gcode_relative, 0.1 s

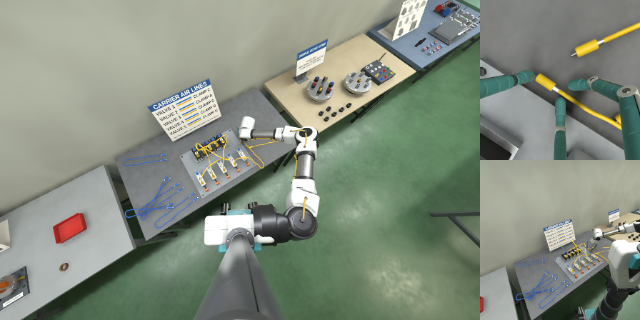R 640 -43 14, 18 10 -98, -85 -49 -21, 41, tips 0 -47 199, 17 10 199, -13 8 199. Base. Head -2 69. Camera 34 -8 1140, 36 -1 -93, -4 -100 0

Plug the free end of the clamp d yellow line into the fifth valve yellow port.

G91 G1 X0.0 Y0.0 Z0.0 A0.0 B0.0 C0.0 S43.7
M100 (middle) -1.8 -0.3 1.4
